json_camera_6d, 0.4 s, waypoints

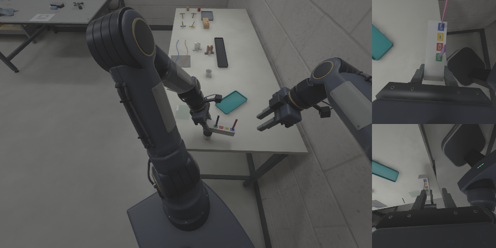R 259 -7 551, -38 46 81, -22 80 -56, 40. L 103 4 727, 42 60 68, -24 80 -56, 45. Camera 718, 0 -57 -82
{"right": {"position": [0.259, -0.007, 0.551], "rotation": [0.899, 0.390, 0.199, -0.224, 0.800, -0.557], "gripper": 0.040}, "left": {"position": [0.103, 0.004, 0.727], "rotation": [0.875, -0.071, -0.478, -0.239, 0.796, -0.556], "gripper": 0.045}}

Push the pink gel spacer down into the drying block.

{"right": {"position": [0.260, -0.006, 0.549], "rotation": [0.900, 0.389, 0.198, -0.222, 0.798, -0.560], "gripper": 0.040}, "left": {"position": [0.179, -0.096, 0.810], "rotation": [0.896, -0.369, -0.248, 0.178, 0.809, -0.561], "gripper": 0.035}}
